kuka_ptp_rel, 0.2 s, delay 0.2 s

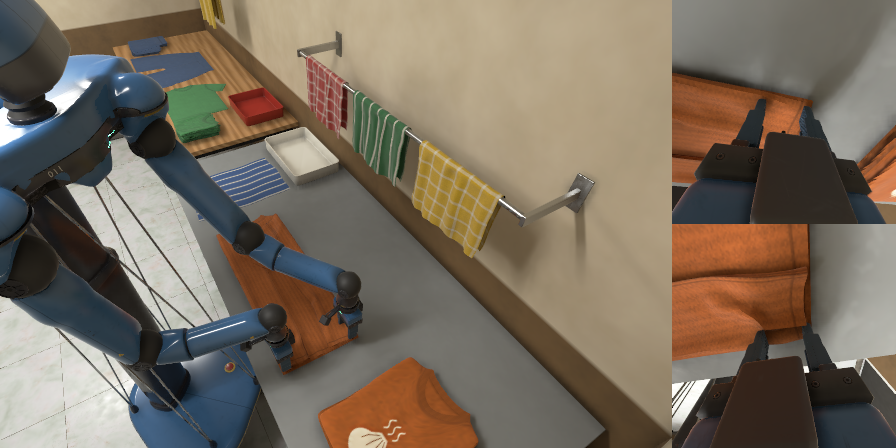R joints -28 9 88 0 -96 -14, 442 -20 23, 0 0 -100, 67 -74 0, 50. L joints -9 33 51 0 -84 52, 614 127 23, 0 0 -100, 67 -74 0, 50. Torso joints 737. Base. Camera 734 -529 1133, -16 70 -70, 98 22 -1

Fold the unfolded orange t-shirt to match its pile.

R: PTP_REL {A1 0.01, A2 0.02, A3 -0.22, A4 0.01, A5 0.19, A6 -0.01}
L: PTP_REL {A1 -0.08, A2 0.03, A3 -0.59, A4 0.00, A5 0.55, A6 0.08}
